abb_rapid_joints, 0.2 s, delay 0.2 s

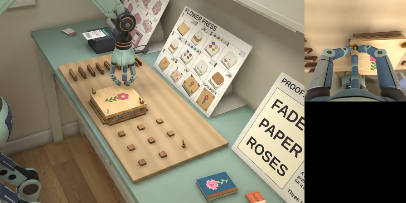R joints -2 35 99 1 38 117, 498 20 879, -1 1 -100, -44 -90 -1, 21, tips 0 -18 147, 16 9 147, -16 9 147. Torso joints 283. Base. Camera 161 -1090 1632, 31 75 -59, 93 -36 3
MoveAbsJ [-1.9,35.1,99.5,0.7,38.4,117.2], vmax, fine, tool0;
g_MoveTo 20.9;
Set_thumb [0.0,-18.5,146.5];
Set_index [16.2,9.0,146.6];
Set_middle [-16.1,8.5,146.7];
Set_torso [283.0];
Set_base [0.0,0.0,0.0];

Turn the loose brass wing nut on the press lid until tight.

MoveAbsJ [-2.7,35.3,99.1,0.2,38.6,163.1], vmax, fine, tool0;
g_MoveTo 19.5;
Set_thumb [0.0,-19.1,146.8];
Set_index [13.3,9.0,146.6];
Set_middle [-15.9,8.5,146.8];
Set_base [0.1,0.0,0.0];
